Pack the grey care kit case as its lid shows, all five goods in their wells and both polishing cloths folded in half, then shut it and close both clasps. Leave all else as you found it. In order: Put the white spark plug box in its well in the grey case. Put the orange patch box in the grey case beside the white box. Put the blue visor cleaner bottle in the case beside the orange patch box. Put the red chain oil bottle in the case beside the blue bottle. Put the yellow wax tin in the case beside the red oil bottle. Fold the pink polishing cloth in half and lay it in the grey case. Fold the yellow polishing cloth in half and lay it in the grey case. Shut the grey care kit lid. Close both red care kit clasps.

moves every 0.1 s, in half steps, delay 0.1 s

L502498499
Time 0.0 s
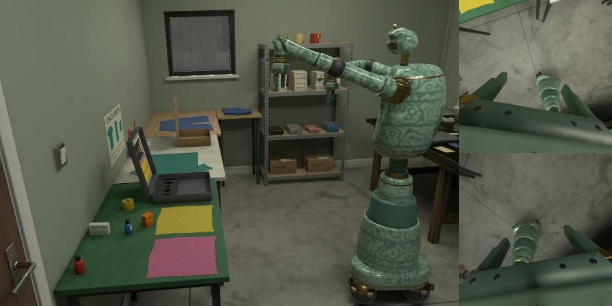C519 R663612833499600500549500587110e733559854 L561570698500600500538500592110e626542683

hold
R502498499 B501501500
B502503500
B504504500
B505505500
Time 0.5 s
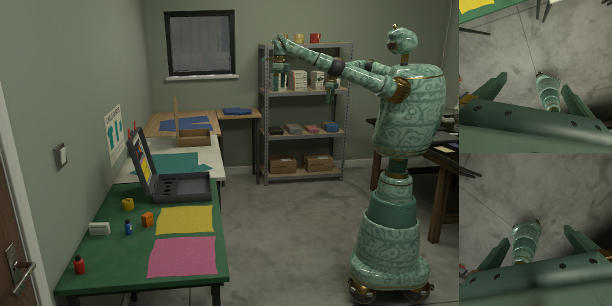C519 R662612833499600500549500587110e732559854 L560570698500600500538500592110e625542682

B505506500
L500500500 B506507500
B508508501
B509509501
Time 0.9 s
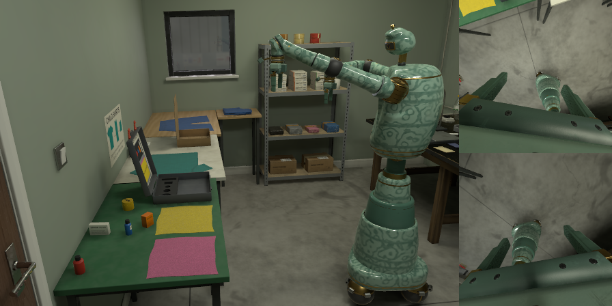C519 R659612831499600500549500587110e729559853 L557570697500600500538500592110e622542681

B510511500
B511512500
B512513501
B513514501
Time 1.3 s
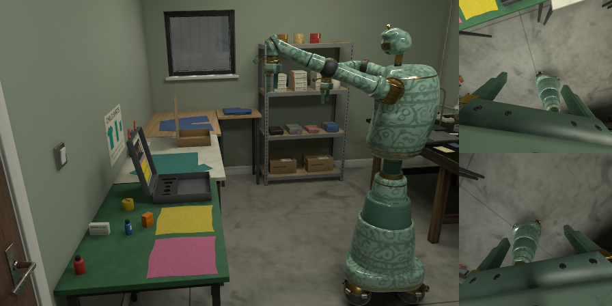C519 R652612829499600500549500587110e723559851 L550570694500600500538500592110e616542680

B514515501
B515516501
B516517500
B517518500
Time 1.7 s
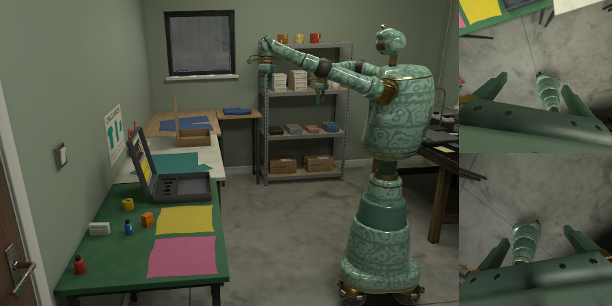C519 R644612826499600500548500588110e714559848 L542570691500600500538500593110e608542677

B518519501
B519520501
B520521501
B520522501
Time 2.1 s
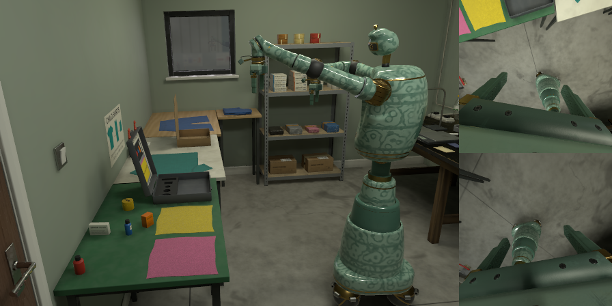C519 R633612823499600500548500588110e703559845 L531570687500600500538500593110e598542673

B521523501
B522524501
B522524501
B523525501
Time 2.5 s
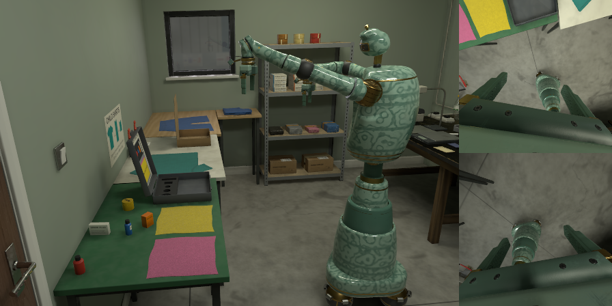C519 R620612818499600500548500588110e690559840 L518570682500600500537500593110e585542668

B524526501
B524526501
B525527501
B526527501
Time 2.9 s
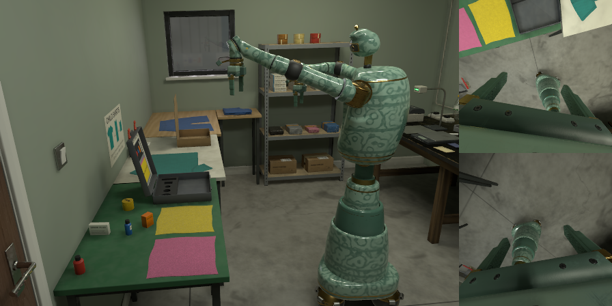C519 R605612813499600500548500588110e676559835 L504570677500600500537500593110e572542663

B526528501
R500500500 B526529501
B527529501
B527529502
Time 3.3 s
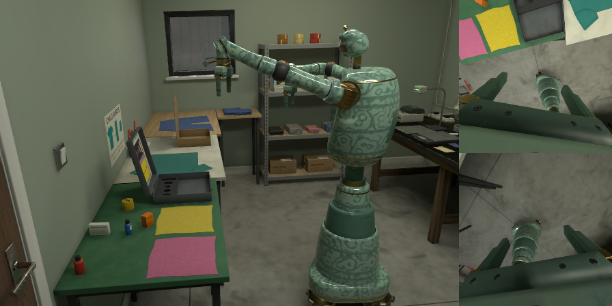C519 R589612808499600500547500588110e660559830 L489570671500600500537500593110e556542658

B527529502
B528530501
B528530501
B528530501
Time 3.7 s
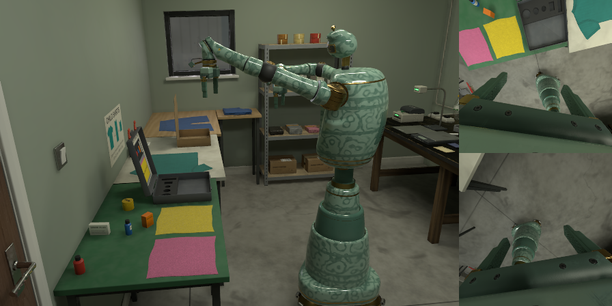C519 R572612802499600500547500588110e644559825 L473570665500600500537500593110e540542652

B528530501
B529531501
B529531502
B528530502
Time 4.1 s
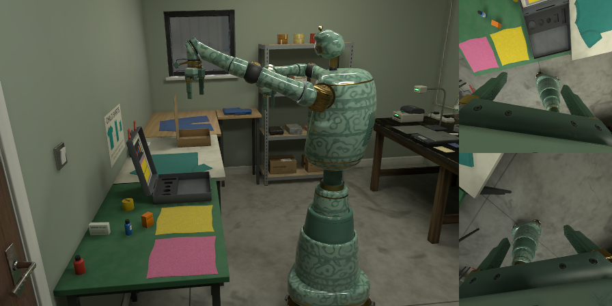C519 R555612796499600500547500588110e626559819 L456570658500600500536500593110e524542646

B528530501
B528530501
B528530501
B528530501
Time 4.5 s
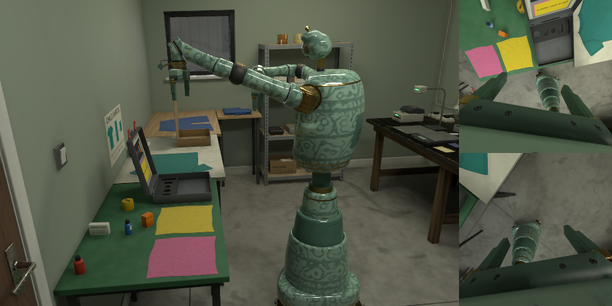C519 R540612790499600500546500589110e609559813 L442570653500600500536500593110e507542639

B527530501
B527529501
B526529502
B527529502
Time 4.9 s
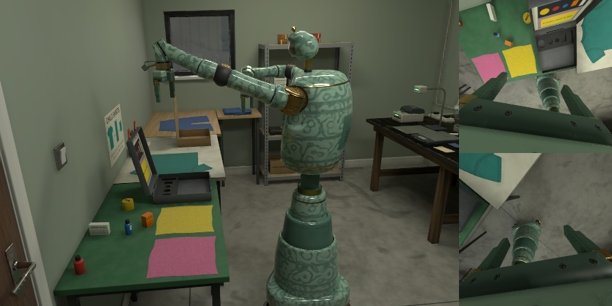C519 R522612783499600500546500589110e593559807 L424570645500600500536500593110e491542633

B526527501
B525527501
B525527501
B525527501
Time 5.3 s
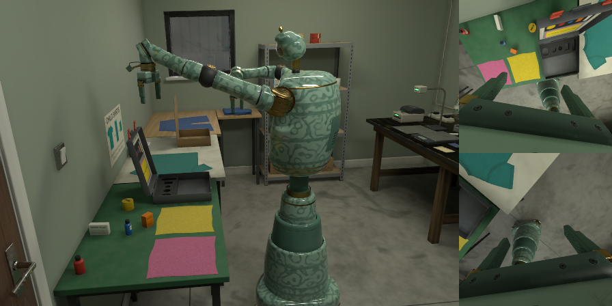C519 R506612777499600500546500589110e577559801 L408570639500600499535500594110e476542627

B524526501
B523525501
B522524501
B522523501
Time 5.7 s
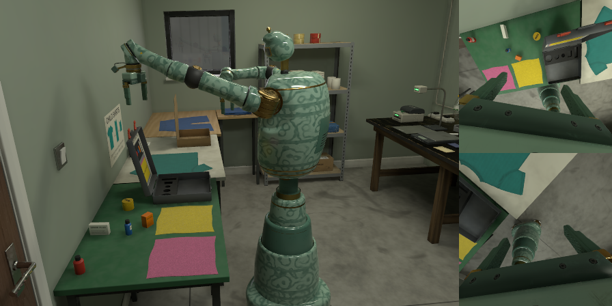C519 R491612772500600500545500589110e562559796 L394570633500600500535500594110e462542621

B521523501
B520522501
B519521501
B519520501
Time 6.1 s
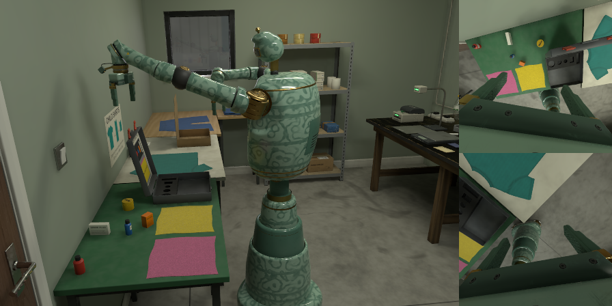C519 R479612767499600500545500589110e549559791 L382570628500600500535500594110e450542616

B518519501
B517518501
B516517500
B515516500
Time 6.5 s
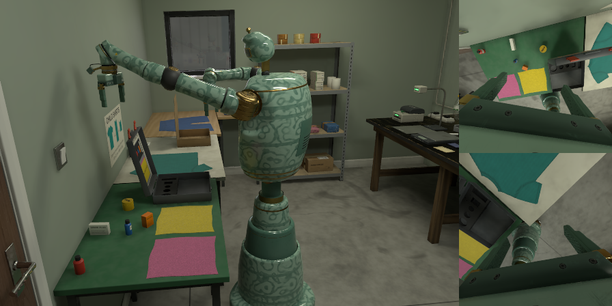C519 R468612763499600500545500589110e538559787 L372570624500600500534500594110e439542612

B514515501
B513514501
B512513500
B511512500
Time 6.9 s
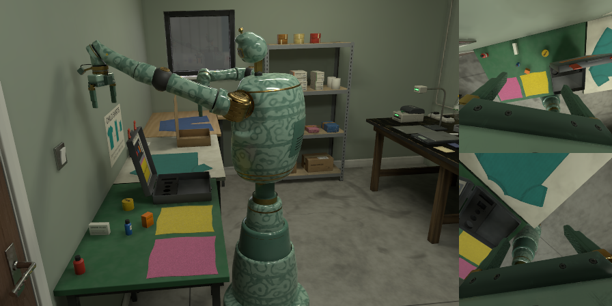C519 R460612760499600500545500589110e529559784 L364570621500600500534500594110e431542609

B510511501
B509510501
B508509500
B507507500
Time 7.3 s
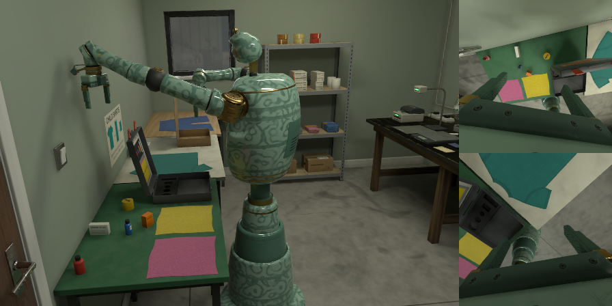C519 R454612758499600500545500589110e523559782 L358570618500600500534500594110e425542606

B506506500
B505505500
B503504500
B502502501
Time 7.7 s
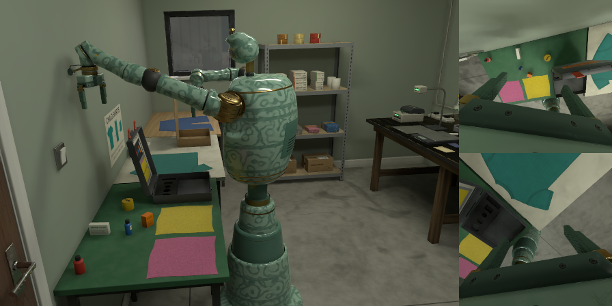C519 R451612756499600500545500589110e520559781 L355570617500600500534500594110e421542605

hold
hold
hold
hold
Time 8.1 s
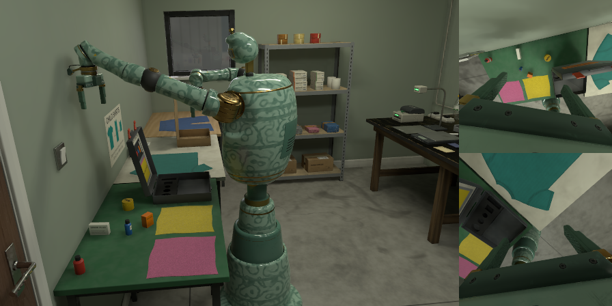C519 R450612756499600500545500590110e519559780 L355570617500600500534500594110e421542605

hold
R502502499 L502502499
R500512500e498508501 L500512500e497516493
R500524500e498520501 L500526500e491530491
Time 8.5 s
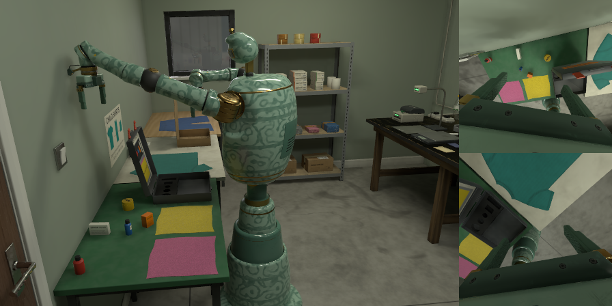C519 R450613756499600500545500590110e519559780 L355571617500600500534500594110e420543604

R500536500e497532503 L498538501e491546485
R500544500e498542505 L500544500e487554473
R500552500e496548506 L500552500e487558466
R500554500e496548506 L502556499e488556468
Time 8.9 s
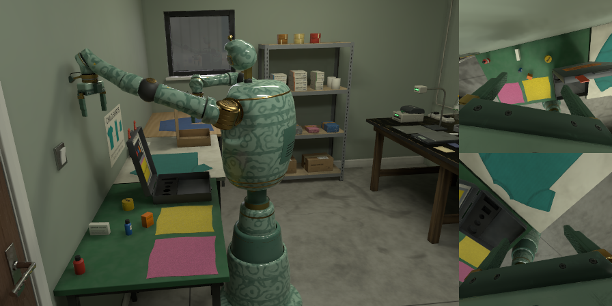C519 R450621756499600500545500590110e518565781 L354579617500600499534500594110e418551600

R500550500e496546506 L502550499e491550476
R502550499499500498500e496548506 L502550499e491548480
R502546499e494548507 L500546500e492544484
R500544500e497546508 L500544500e493542485
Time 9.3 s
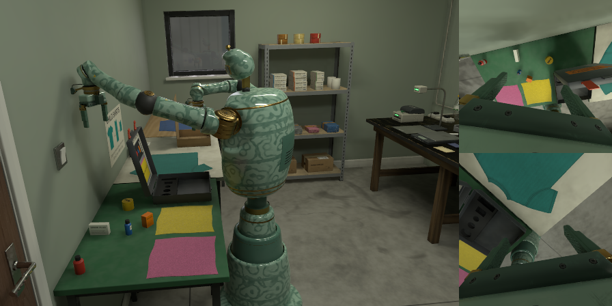C519 R450633756500600500545500589110e518576783 L354591617500600499534500594110e416563594

R500546500e497548508 L502546499e492544484
R503546501e497548508 L502544499e492544484
R502544499e498546510 L502544499e493542485
R502544499e495546509 L502546499499500498500e493540485
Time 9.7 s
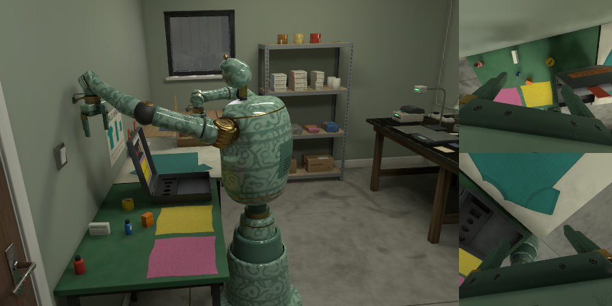C519 R450643756500600500545500590110e517586784 L354601617500600499534500594110e415573590

R500536500e497540508 L502536499e494534492
R500534500e497536508 L502532499e497530488
R502536499e497538508 L502536499e498532486
R502534499e497538508 L502534499e498532486
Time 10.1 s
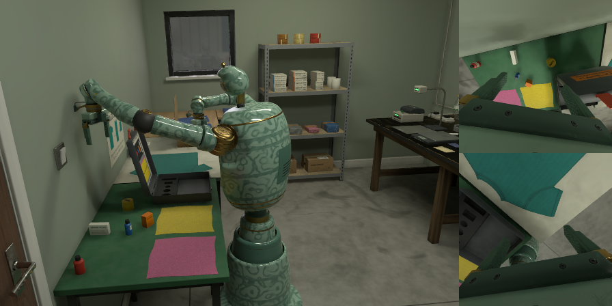C519 R450651756500600500545500590110e516595786 L354609617501600499534501594110e414580587

R502532499e497536508 L502532499e499530487
R502528499e497536508 L504528498e498526490
R502520499501500502500e499532507 L504518498501500502500e500522491
Re500518504 L504508498e501510493
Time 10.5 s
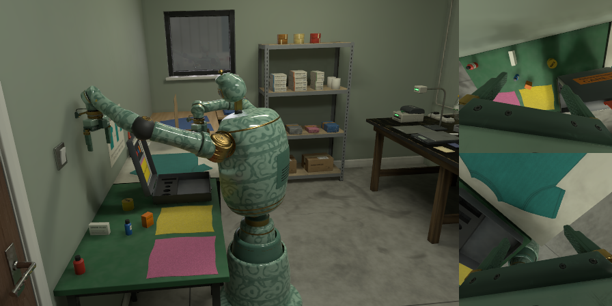C519 R450657756500600500545500589110e515602788 L354615617501600499534501594110e413586584

R504500498 L504500498
hold
hold
hold
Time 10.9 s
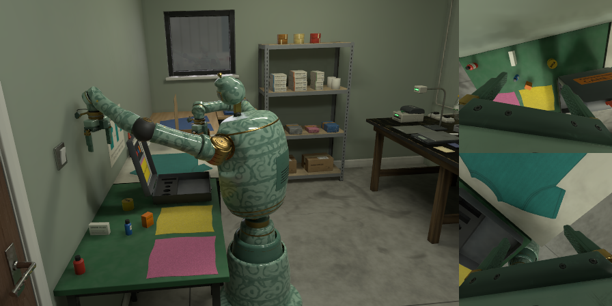C519 R451658756499600500545500590110e516604788 L355616616500600499534501594110e413588583

R503500505500508500500 L500518491501498502496
R510496511503518501500 L502538479502494504487
R517490518506534504500 L503566463503490505500
R522488527507546506500 L502586453502486508490
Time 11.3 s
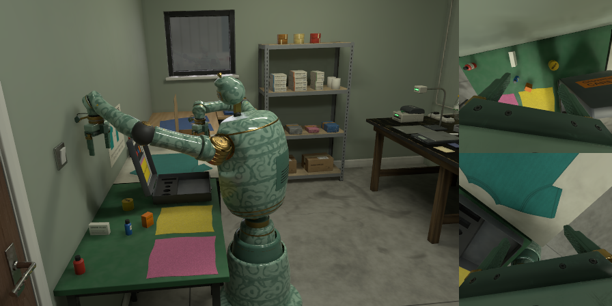C519 R452658758499600501553499585110e517605789 L355622614498600500531501595097e414590579

R528486536508556507500 L505602445502484508500
R531484539510562507500 L505606445502484510491
R529484535510560507500 L504608443502484510500
R525486530507552506500 L504606443504486509490
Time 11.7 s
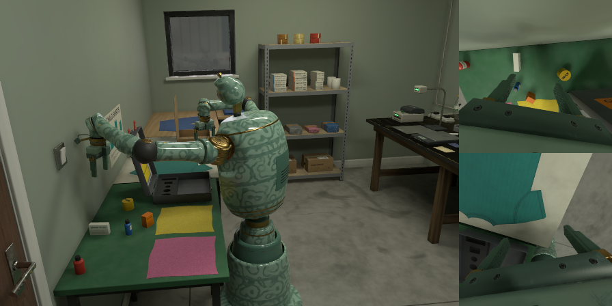C519 R458655765496600509583499556110e525605790 L355644602491600500520501598078e417603563

R518490525504540505500 L504608441502484510500
R514494516503524503500 L504606441502484510491
R507498506503512501500 L505600445502486510500
L505596449502486510496
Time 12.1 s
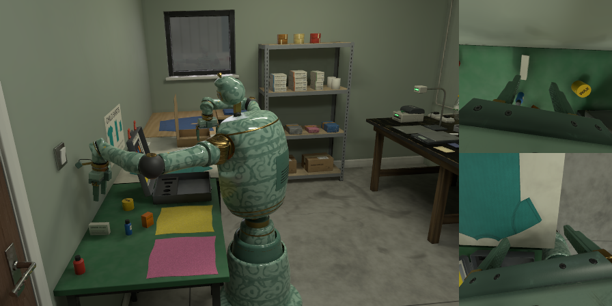C519 R461653770495599513594500533110e530605791 L356667590484599501509501600059e425614552

R500500500 L503574459502488508500
L503550472502492504500
L503524488501496502500
hold
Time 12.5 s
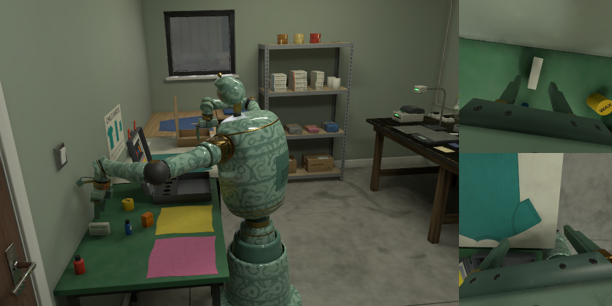C519 R461653770495599513595500532110e530605791 L357681582480598500501500600055e430619547

hold
L500498500
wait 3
L496516500
L491536500501502502500
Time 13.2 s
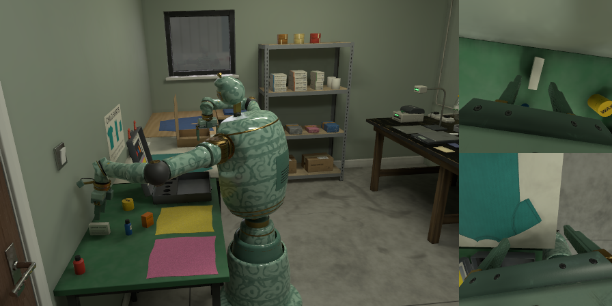C519 R461653770495599513595500532110e530605791 L357681582480598500501500600055e430619546

L487550501
L487552501
L489546501e486506513
L493540499e486502513
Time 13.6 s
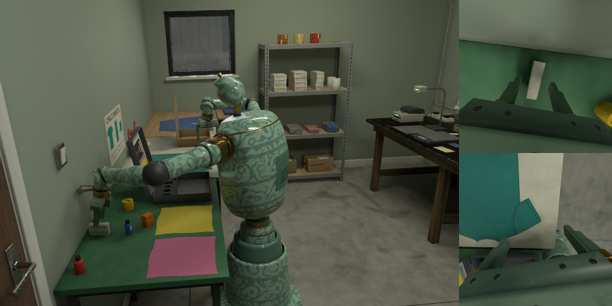C519 R461653770495599513595500532110e530605791 L354691582479598501502500600055e428621549

L496522502
L500506500
hold
L502498499500502500461
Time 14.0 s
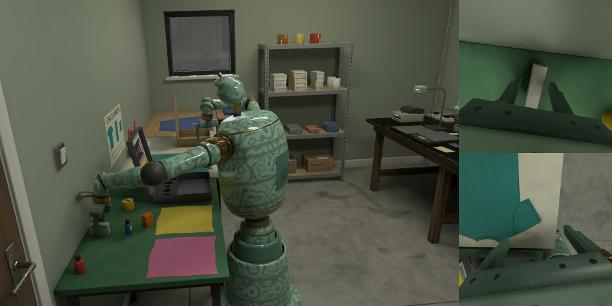C519 R461653770495599513595500532110e530605791 L353696582479598501502500600055e426621550

hold
L500500500500500500500
hold
hold
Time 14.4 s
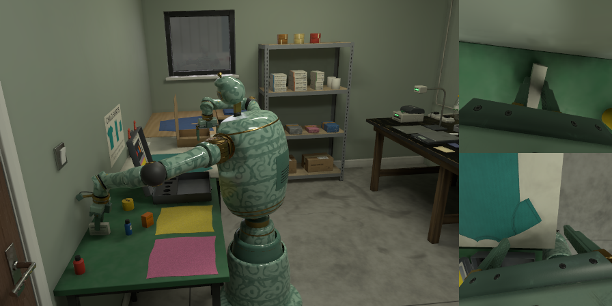C519 R461653770495599513595500532110e530605791 L353696582479598501503500600023e426621550

hold
L500478500
L502454499
L506422504
L515400513
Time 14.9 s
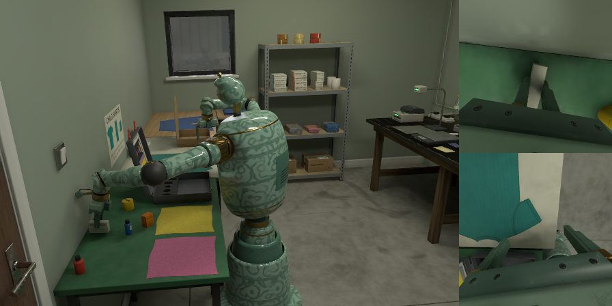C519 R461653770496599513595500532110e530605791 L353693583479598501503500600023e427620549

L537404538503498501500
L562426562
L579452580503498501500
L587470588504498500500
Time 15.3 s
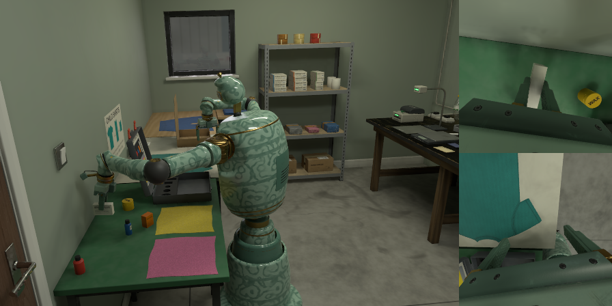C519 R461653770496599513595500532110e530605791 L360673590478597502502499600023e431617546

L590482590504498500500
L591484592504498500500
L591484592506498499500
L592484594506498499500e471480527
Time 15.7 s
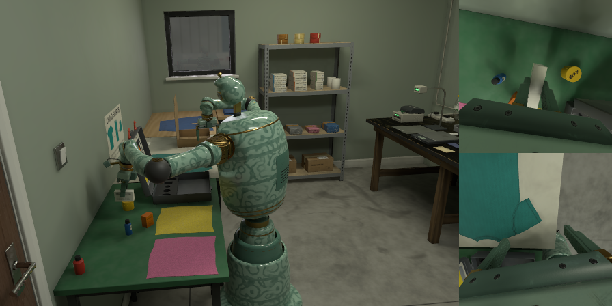C519 R461653770496599513595500532110e530605791 L379668609476597504500496600023e431616546

L592484594504498500500e462476537
L588482596504498500500
L582486601504498500500
L574490607506498499500
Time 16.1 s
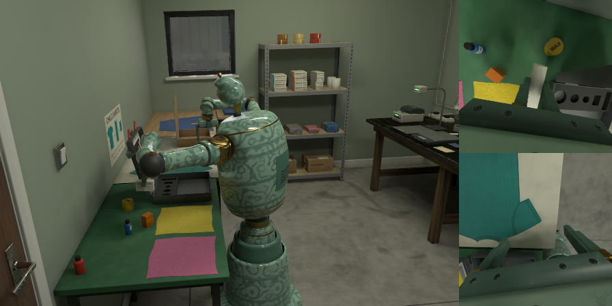C519 R461653770495599513595500532110e530605791 L398665629475597507498493600023e424612553

L559494614507498501500
L549498620507498501500
L534502625507496501500
L522506629507496501500
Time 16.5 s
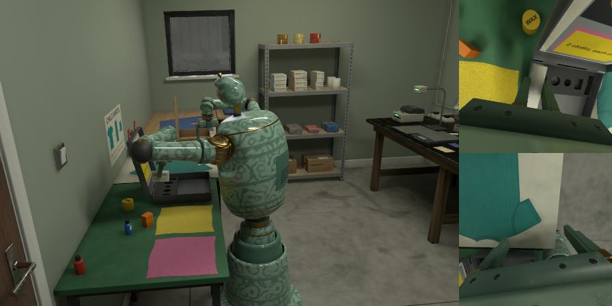C519 R461653770496599513595500532110e530605791 L410663652474596510496489599023e410605576

L507510629507498501500
L494514630508498503500
L487516629508498503500
L483516629508498503500
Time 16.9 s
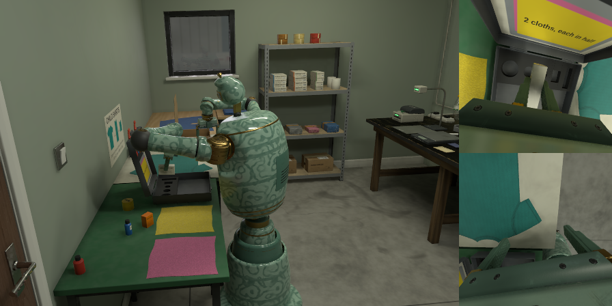C519 R461653770496599513595500532110e530605791 L412666679473595512493486599023e405604604

L482520627508498503500
L482528618508498503500
L487544590
L492558559505500502500
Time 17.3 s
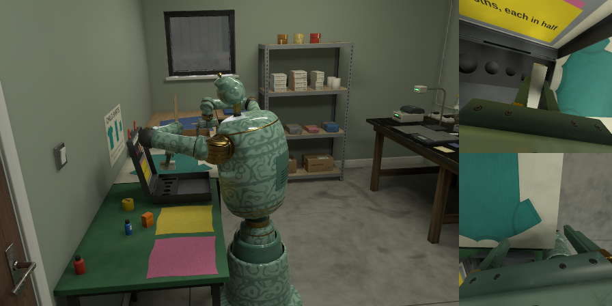C519 R461653770495599513595500532110e530605791 L408671705471595515492482598023e407609627

L496560529
L500550509
R502498499 L503528501
L502510499
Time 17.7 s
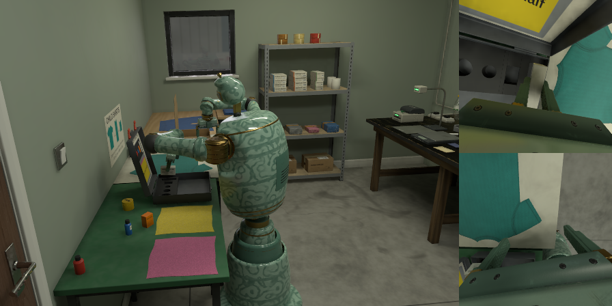C519 R461653770495599513595500532110e530605791 L407682713470594517492480598023e409617634

hold
hold
hold
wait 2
L498510501
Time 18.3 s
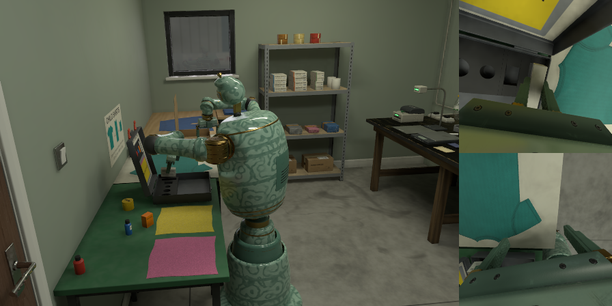C519 R461653770495599513595500532110e530605791 L407684713470594517492479598023e409618634

L496520502
L498520501
L500514500
L502508499
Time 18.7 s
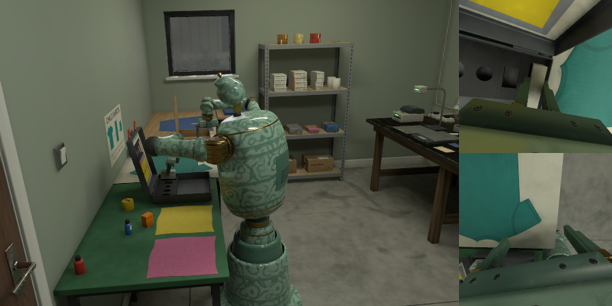C519 R461653770496599513595500532110e530605791 L406687713471594517492479598023e409621634

L503504497
L506502495
L508502494498498501500
L505504496496498500500
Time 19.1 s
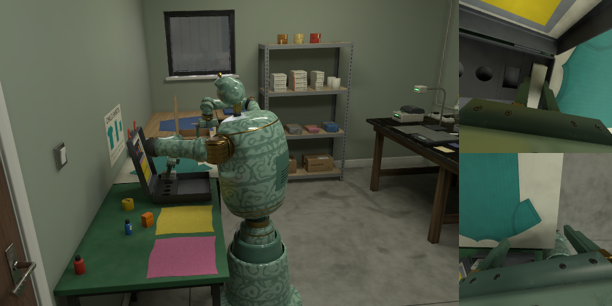C519 R461653770495599513595500532110e530605791 L407689713470594517492479598023e409622634

L502506499492500497500
L497514503486500493500
L496524506480500490500
L496534506482500489500
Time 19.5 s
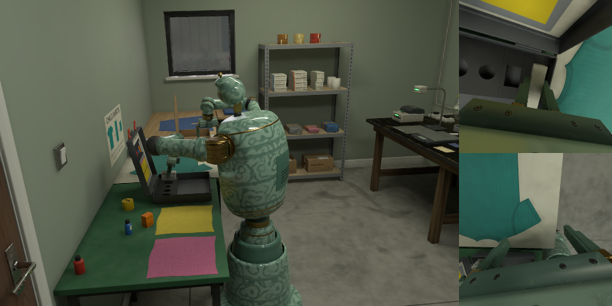C519 R461653770495599513595500532110e530605791 L407689713472596509491488599023e410621637

L496540506484500490500
L497520503489500494500
L501506502493500499500
hold
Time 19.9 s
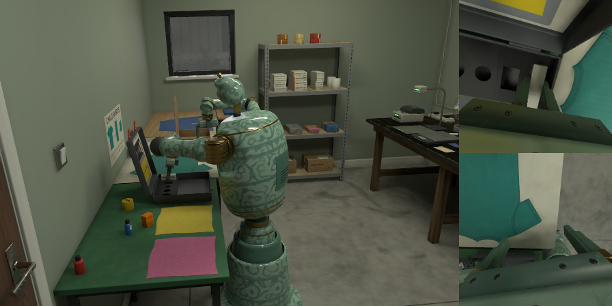C519 R461653770495599513595500532110e530605791 L406695714479598498490499600023e414624644

L502506499500500500500
hold
hold
L502504499
hold
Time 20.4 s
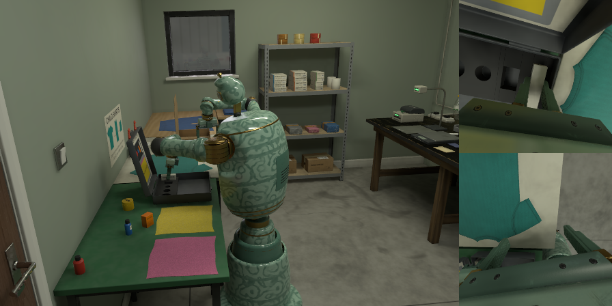C519 R461653770495599513595500532110e530605791 L406695714479598498490500600023e414624645

hold
L502506499500500500510
L502506499500500500508
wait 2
L500486500
